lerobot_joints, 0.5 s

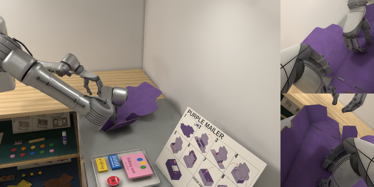R joints 44 34 -65 92 65 -47 -19, 594 -42 18, 0 -1 -100, 24 97 -1, 26, tips 15 28 134, 24 70 135, 6 71 135, -11 74 131. L joints 22 44 -48 120 19 -58 36, 570 150 115, 13 -5 -99, -85 51 -14, 29, tips 15 -28 134, 25 -73 136, 6 -73 135, -12 -74 132. Torso joints 834. Base. Camera 5 -1250 817, 49 76 -43, 85 -52 3
{"right_j1.pos": 43.5, "right_j2.pos": 33.8, "right_j3.pos": -65.0, "right_j4.pos": 91.9, "right_j5.pos": 65.3, "right_j6.pos": -46.8, "right_j7.pos": -19.1, "right_grip.pos": 25, "right_thumb_x.pos": 14.9, "right_thumb_y.pos": 28.2, "right_thumb_z.pos": 133.7, "right_index_x.pos": 24.1, "right_index_y.pos": 69.9, "right_index_z.pos": 134.7, "right_middle_x.pos": 6.3, "right_middle_y.pos": 71.4, "right_middle_z.pos": 134.8, "right_ring_x.pos": -11.4, "right_ring_y.pos": 74.4, "right_ring_z.pos": 131.4, "left_j1.pos": 21.6, "left_j2.pos": 43.7, "left_j3.pos": -48.0, "left_j4.pos": 119.8, "left_j5.pos": 19.3, "left_j6.pos": -58.2, "left_j7.pos": 35.5, "left_grip.pos": 28, "left_thumb_x.pos": 14.8, "left_thumb_y.pos": -27.9, "left_thumb_z.pos": 134.3, "left_index_x.pos": 24.9, "left_index_y.pos": -73.3, "left_index_z.pos": 135.6, "left_middle_x.pos": 6.4, "left_middle_y.pos": -73.3, "left_middle_z.pos": 135.5, "left_ring_x.pos": -11.6, "left_ring_y.pos": -74.4, "left_ring_z.pos": 131.6, "t1.pos": 833.7, "forward.pos": 0.0, "left.pos": 0.0, "turn_left.pos": 0.0}

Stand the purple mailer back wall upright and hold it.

{"right_j1.pos": 43.0, "right_j2.pos": 33.5, "right_j3.pos": -65.1, "right_j4.pos": 90.9, "right_j5.pos": 65.8, "right_j6.pos": -45.9, "right_j7.pos": -20.4, "right_grip.pos": 27, "right_thumb_x.pos": 15.0, "right_thumb_y.pos": 28.9, "right_thumb_z.pos": 134.7, "right_index_x.pos": 24.7, "right_index_y.pos": 72.0, "right_index_z.pos": 135.0, "right_middle_x.pos": 6.4, "right_middle_y.pos": 72.8, "right_middle_z.pos": 135.3, "right_ring_x.pos": -11.4, "right_ring_y.pos": 74.4, "right_ring_z.pos": 131.4, "left_j1.pos": 34.5, "left_j2.pos": 50.0, "left_j3.pos": -55.3, "left_j4.pos": 113.3, "left_j5.pos": 40.9, "left_j6.pos": -47.1, "left_j7.pos": 13.2, "left_grip.pos": 29, "left_thumb_x.pos": 15.2, "left_thumb_y.pos": -28.1, "left_thumb_z.pos": 134.3, "left_index_x.pos": 25.3, "left_index_y.pos": -73.8, "left_index_z.pos": 135.5, "left_middle_x.pos": 6.4, "left_middle_y.pos": -72.9, "left_middle_z.pos": 135.4, "left_ring_x.pos": -11.6, "left_ring_y.pos": -74.6, "left_ring_z.pos": 131.7, "t1.pos": 833.0, "forward.pos": -0.1, "left.pos": 0.0, "turn_left.pos": 0.0}
